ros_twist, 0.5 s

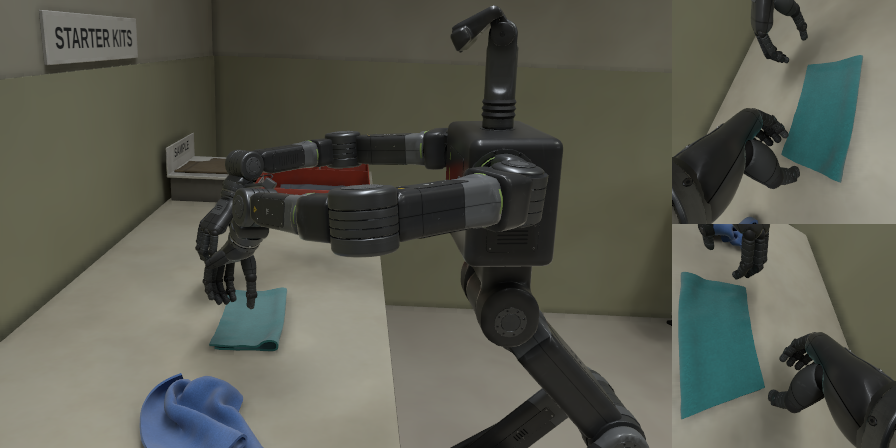R 580 -105 103, -12 -10 -99, 63 76 -15, 48, tips 15 15 125, 21 78 125, 4 78 125, -12 79 122, -27 81 109. L 512 121 102, -12 8 -99, -73 67 14, 48, tips 15 -15 125, 21 -78 126, 4 -78 125, -12 -79 121, -27 -81 109. Base. Camera 320 1231 602, 1 -96 -29, -100 -2 4

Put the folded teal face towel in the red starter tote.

right_twist: {linear: {x: -0.020, y: 0.025, z: -0.003}, angular: {x: 0.14, y: -0.07, z: 0.63}}
right_gripper: {position: 0.048}
right_thumb: {thumb_x: 0.000, thumb_y: 0.000, thumb_z: 0.000}
right_index: {index_x: 0.000, index_y: 0.000, index_z: 0.000}
right_middle: {middle_x: 0.000, middle_y: 0.000, middle_z: 0.000}
right_ring: {ring_x: 0.000, ring_y: 0.000, ring_z: 0.000}
right_little: {little_x: 0.000, little_y: 0.000, little_z: 0.000}
left_twist: {linear: {x: -0.055, y: -0.026, z: -0.003}, angular: {x: -0.14, y: -0.07, z: -0.61}}
left_gripper: {position: 0.048}
left_thumb: {thumb_x: 0.000, thumb_y: 0.000, thumb_z: 0.000}
left_index: {index_x: 0.000, index_y: 0.000, index_z: 0.000}
left_middle: {middle_x: 0.000, middle_y: 0.000, middle_z: 0.000}
left_ring: {ring_x: 0.000, ring_y: 0.000, ring_z: 0.000}
left_little: {little_x: 0.000, little_y: 0.000, little_z: 0.000}
cmd_vel: {linear: {x: 0.000, y: 0.000}, angular: {z: 0.000}}
